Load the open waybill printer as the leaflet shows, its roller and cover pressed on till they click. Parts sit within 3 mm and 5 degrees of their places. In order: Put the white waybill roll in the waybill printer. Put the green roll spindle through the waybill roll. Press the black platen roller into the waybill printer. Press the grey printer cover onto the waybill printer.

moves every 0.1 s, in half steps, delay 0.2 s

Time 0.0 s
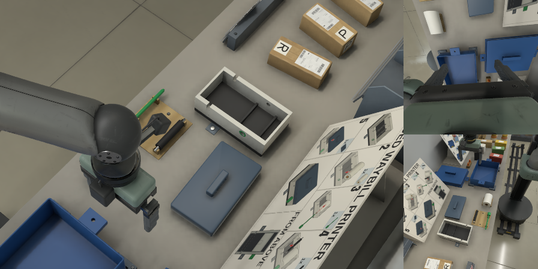C561 R480753357500600500578500438110e395664362

hold
B505500500
B518500500
B533500500
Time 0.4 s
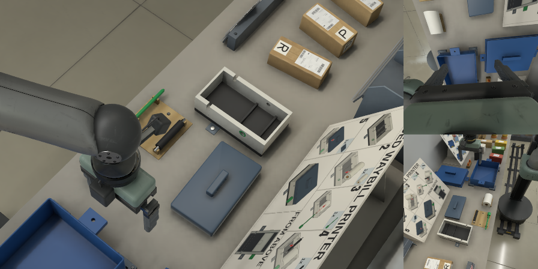C561 R480753357500600500578500438110e395664362

B545500500
B550500500
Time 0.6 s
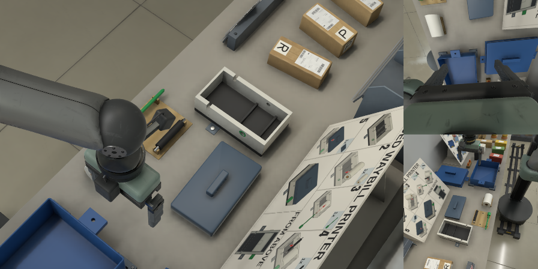C561 R482753359500600500578500438110e397664364

B549500500
B539500501
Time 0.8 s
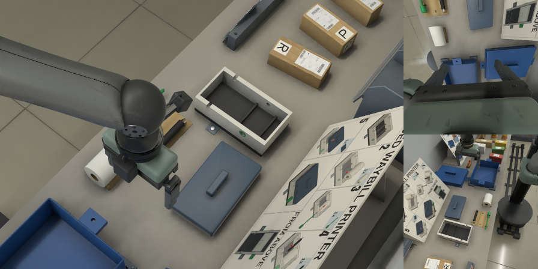C561 R490753369500600500578500438110e402664372

B524500501
hold
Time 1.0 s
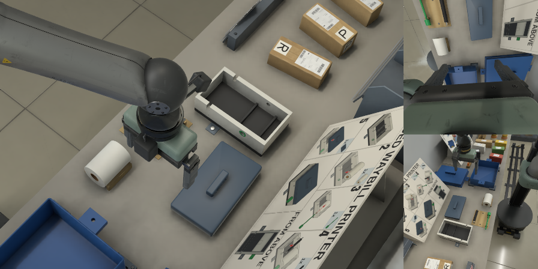C561 R497753378500600500578500438110e409664381

hold
R485512506502500500468 B500500500
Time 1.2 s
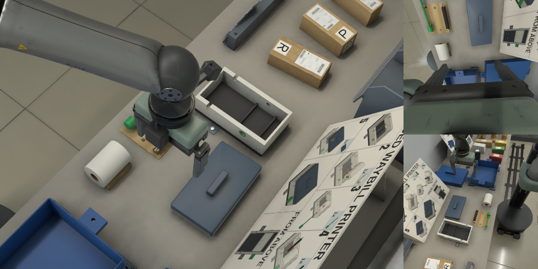C561 R499753381500600500578500438110e413664386

R471528519502500498500
R452546532502500498500
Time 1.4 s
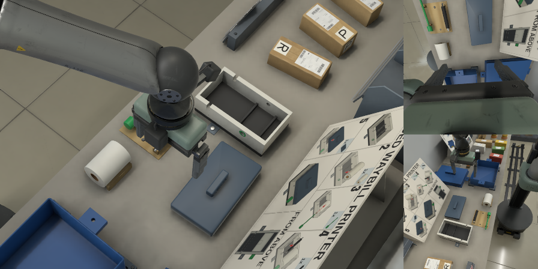C561 R498753381500600500578500438110e413664386

R439556538504500497500
R434562541506500497500
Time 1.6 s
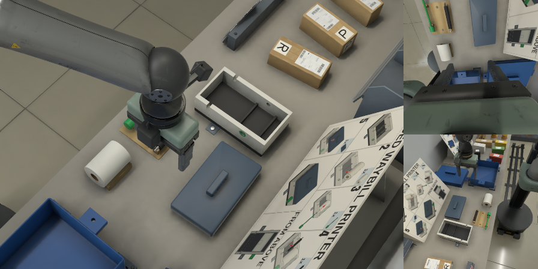C561 R495757384501600501578500438078e412663386

R432564543505500495500
R432570541505500495500
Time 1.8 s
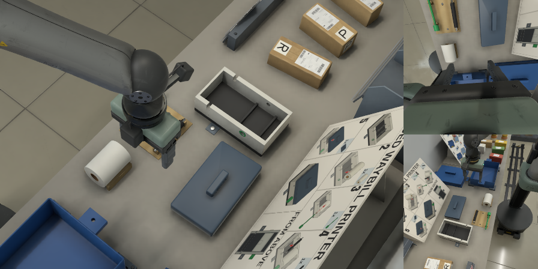C561 R488764388502600502578500438078e408661388

R436574541506500497500
R446574533504500497500
